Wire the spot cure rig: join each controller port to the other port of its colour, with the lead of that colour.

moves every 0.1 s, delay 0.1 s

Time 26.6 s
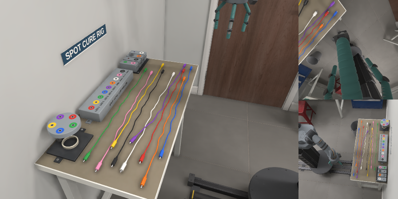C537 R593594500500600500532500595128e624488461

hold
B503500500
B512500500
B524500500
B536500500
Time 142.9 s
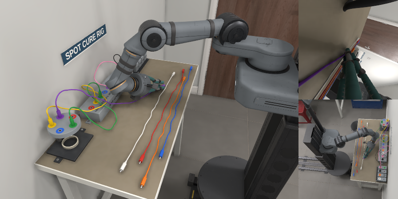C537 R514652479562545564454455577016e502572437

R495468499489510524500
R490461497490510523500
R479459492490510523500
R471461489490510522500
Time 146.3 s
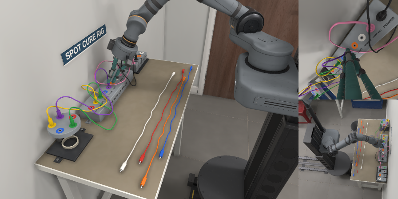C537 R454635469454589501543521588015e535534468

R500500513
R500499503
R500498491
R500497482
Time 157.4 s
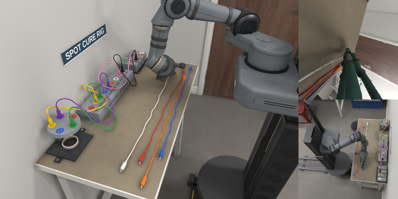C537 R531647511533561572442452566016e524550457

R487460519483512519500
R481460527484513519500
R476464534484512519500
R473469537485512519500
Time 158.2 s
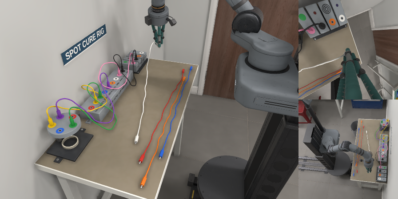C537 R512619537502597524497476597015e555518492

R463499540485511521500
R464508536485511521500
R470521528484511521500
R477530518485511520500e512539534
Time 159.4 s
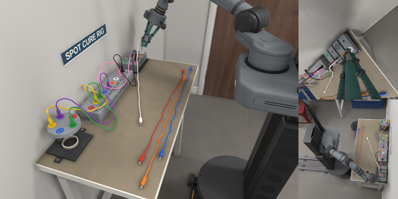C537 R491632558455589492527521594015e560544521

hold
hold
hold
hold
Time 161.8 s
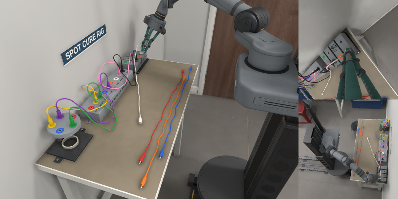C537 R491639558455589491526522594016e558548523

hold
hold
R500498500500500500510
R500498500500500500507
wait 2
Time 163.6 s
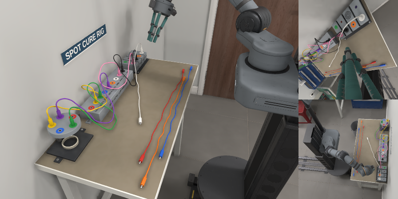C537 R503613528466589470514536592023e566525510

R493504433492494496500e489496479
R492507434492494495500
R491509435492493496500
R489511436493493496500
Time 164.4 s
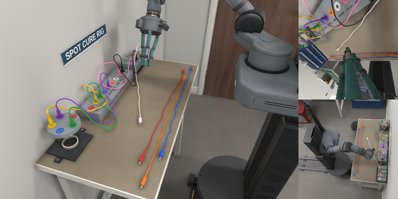C537 R495620471485584447503554584023e550524491

R488521445493494497500
R489522451493495497500
R490523458493495497500
R492524465493494497500
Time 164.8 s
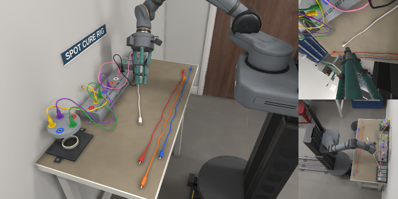C537 R490629447495578438499562578023e537532482

R494523473494495497500
R496522481496497498500
R499516489498499500500
R500508496
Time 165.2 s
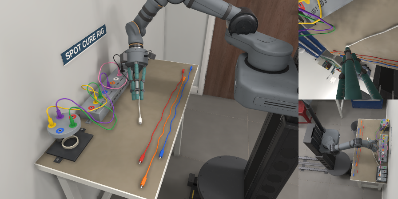C537 R487639434504572431497569572023e526544478

hold
R500500500500500500500
hold
hold
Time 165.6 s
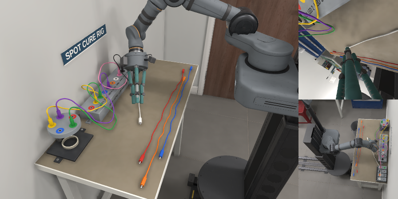C537 R487641433503572431496569572023e525545477

hold
R500500500
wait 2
R502505492492500499500
R505510484485501499500e495531509
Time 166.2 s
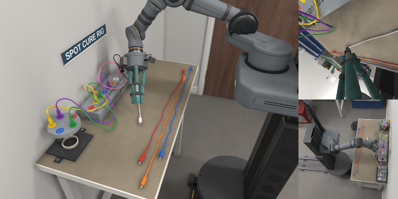C537 R487642432504569428497573569023e524548478

R505515480482501500500
R505516478482501500500
R504518480486501499500
R503518485491501500497
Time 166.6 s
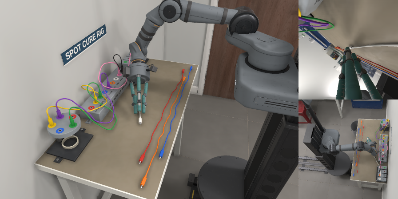C537 R489648423503550414498586550023e522561480

R501513493
R501509498499500500500
hold
R500504500
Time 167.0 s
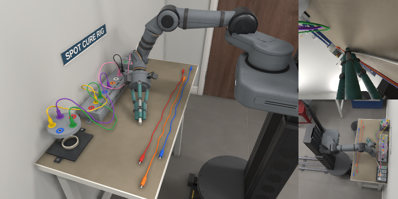C537 R490652421503545411498589545020e520570480

R500504500501500500493
R500505500
hold
hold
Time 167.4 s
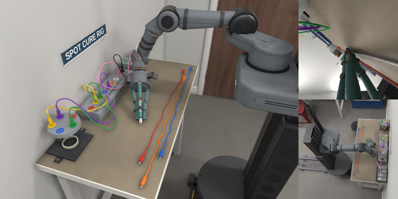C537 R490652421503544410499590544016e520571480

hold
R499504500501500501507
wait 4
R499492500511496505490
R498480502520491511500
R497467507523489512500
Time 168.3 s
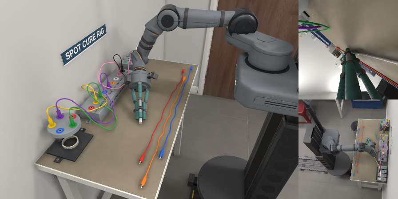C537 R490652421503549413495587549016e520566479

R496461515523489512500
R491460525523489511500
R487461534522489511500
R484465540522489511500
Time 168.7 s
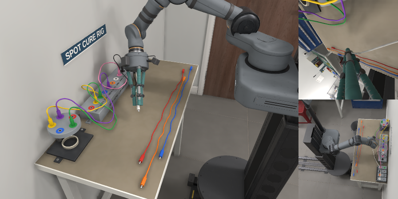C537 R487636427504577436471562573015e528539471

R482469545523490512500
R479474548523490512500
R477478551523490512500
R476484552523490511500
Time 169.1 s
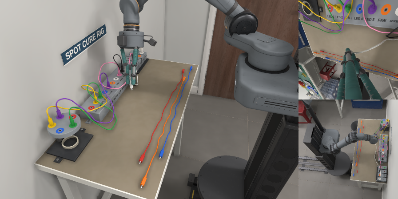C537 R480622446496594465450529582015e535525469

R475490553524490512500
R473497552524490512500
R473505549524490512500e501504498
R476518540524490512500e500511496
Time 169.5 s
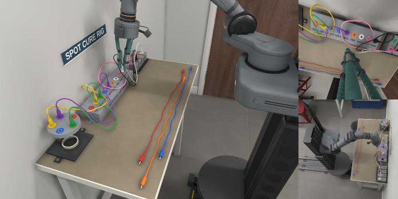C537 R469617469482598496436492576015e537522468

R481527529523490512500
R487529515517492510500
R494525504511495507500
R498516501
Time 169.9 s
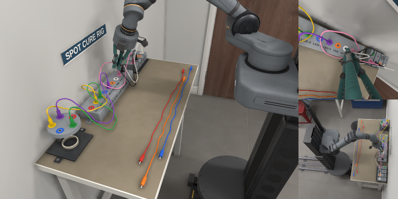C537 R461627481466591522430460559015e536527466

R500507500502499501500
hold
hold
hold
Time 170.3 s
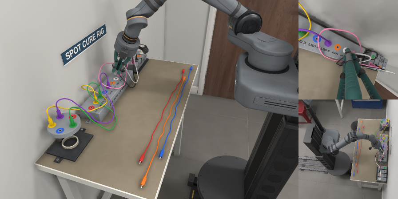C537 R460631481462589526430454555015e535530465

hold
hold
R500501500
hold
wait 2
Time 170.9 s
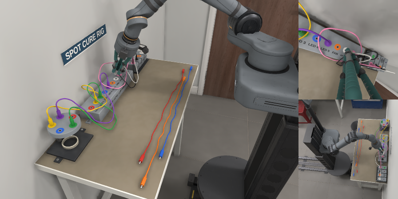C537 R460632481462589526430454555015e535530465

hold
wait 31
R500505500
R499509500
R499509500
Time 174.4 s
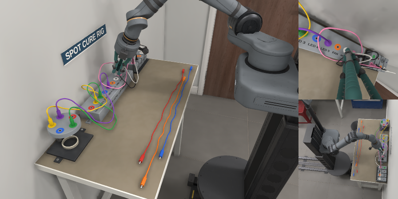C537 R461633481463589526430455555015e535531465

R499508500
R500508500
R500507500
R501509500
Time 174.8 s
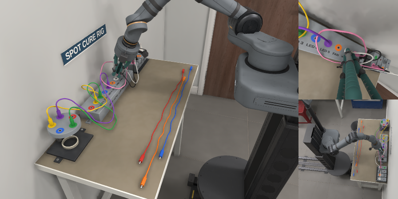C537 R460636481462589526430454555015e534533464

R501511500
R502513499499500499500
R502515499
R502516499
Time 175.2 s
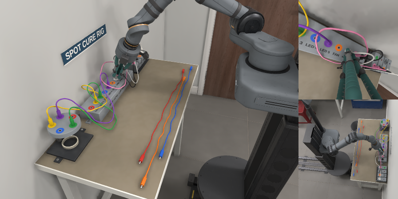C537 R460638481461588526431453555015e534535465

R502514499
hold
R502513499
R501509499
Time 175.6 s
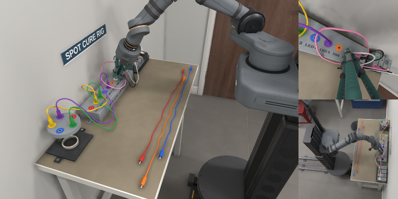C537 R460638481460588527431452555015e534536465

R501504500499500497507
R500501500
R500499500
hold
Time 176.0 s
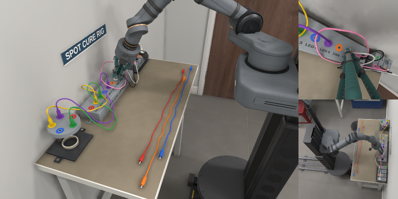C537 R460638481462589526430454555016e534535465

hold
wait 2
R500499500500500500510
R500499500500500500507
hold
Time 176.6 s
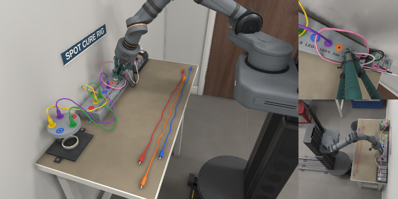C537 R460638481463589526430455555017e533534465

hold
R503494498499501500500
R508483494497502499500
R514472489493506498500
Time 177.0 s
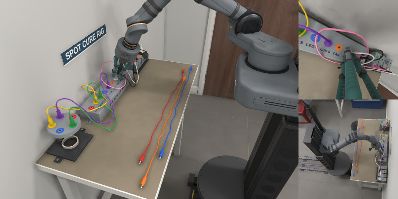C537 R461637481463589525430455556023e534533465

R519465483487511496500
R523462473483515494500
R528463462481516493500
R531469451480516493500
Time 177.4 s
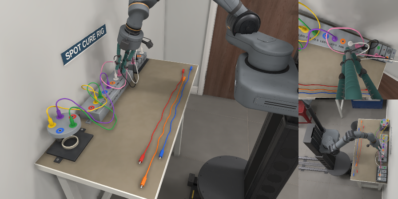C537 R468622474470594515438469572023e541521465

R532476443480516493500
R531486437480516492500
R528496434480515492500
R525505433480516493500e508502491
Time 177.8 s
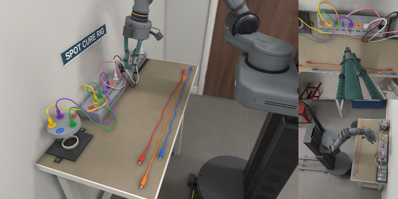C537 R482612450480598493457497590023e549513461

R522511434480516493500e505505491
R520516434479516493500
R516521435480516493500
R513526437480516494500
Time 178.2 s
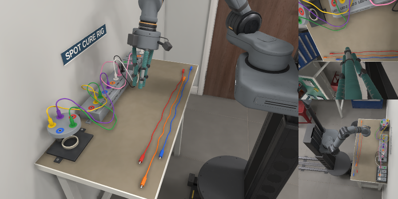C537 R491616421484594469480528594023e551514456

R511530442480516494500
R508532450480516494500
R504534458480516494500
R501532469482515495500
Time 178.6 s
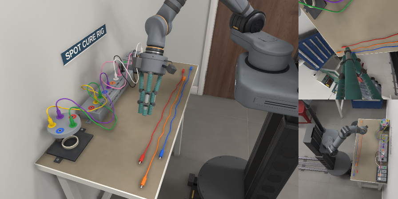C537 R496628396483583448506554584023e548525450

R499528480485511497500
R499521488490507498500
R499511495
hold
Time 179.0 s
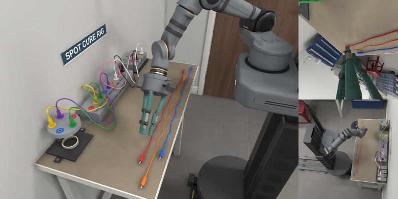C537 R496640386478572435523569569023e548541447

R500502500
R500501500
hold
hold
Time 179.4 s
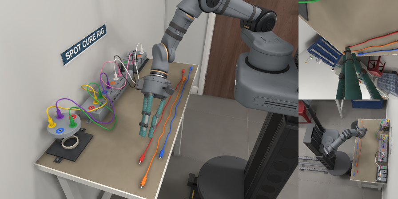C537 R496641386477572434523570568023e548542447

hold
R499505491493501502500
R498509482485501505500
R497514477483501507500
R496516477483501507500
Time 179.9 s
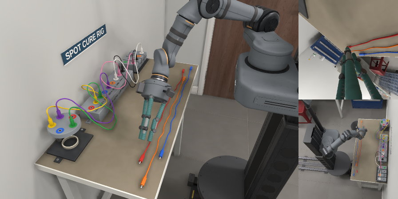C537 R496643382474564427522577560023e549550447

R496518480487501505500
R497518485491501503497
R499514492495501502500
R500509497
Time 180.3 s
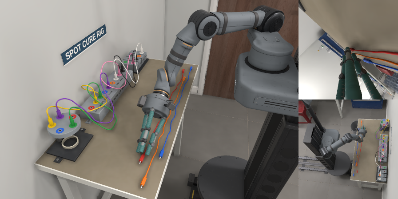C537 R494651373470547417516588544022e549568446

R500504499
R500503499500500500493
hold
R499503500
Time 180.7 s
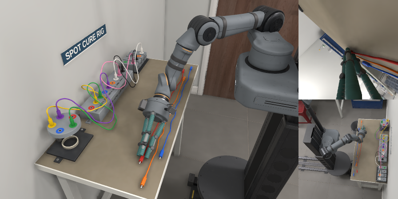C537 R494653372469545416516589542017e549571445

hold
hold
R500503500501500500507
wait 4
R499492499510494503490
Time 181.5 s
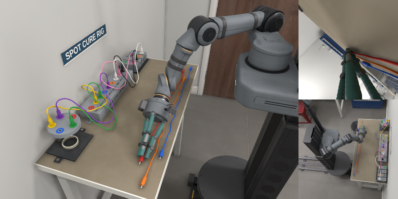C537 R494653372469545416516589542016e549571445

R498481499519487507500
R494470500523484509500
R490465503523484509500
R483460505523485509500
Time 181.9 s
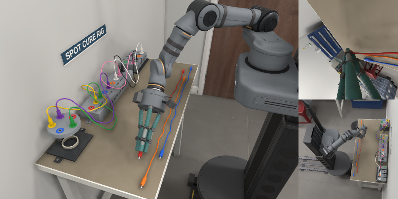C537 R492643372478563426497576565015e546557443

R476459507523485509500
R470458509523484509500
R467460510523484508500
R464463512523485509500e481472480
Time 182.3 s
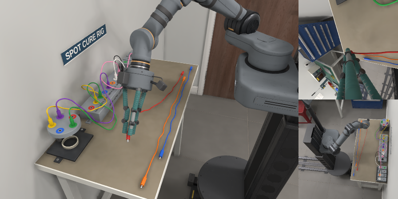C537 R481625376483582445470549582015e538532439

R461467513523485510500
R458469516523485510500
R455472517523486510500
R453477517524486510500
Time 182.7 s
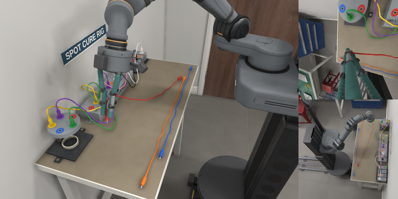C537 R464611382482594470446516583015e529524430

R453481518524485510500
R453489518523485510500
R454498517523485510500
R461512514523485510500
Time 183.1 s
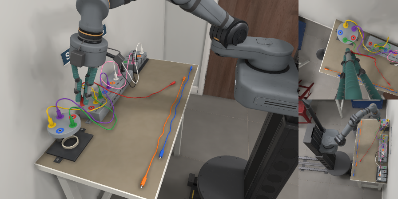C537 R444604390472596497429481567015e519529418

R472523510522486510500
R484525506517489508500
R494521503510493505500
R498513502505497503500
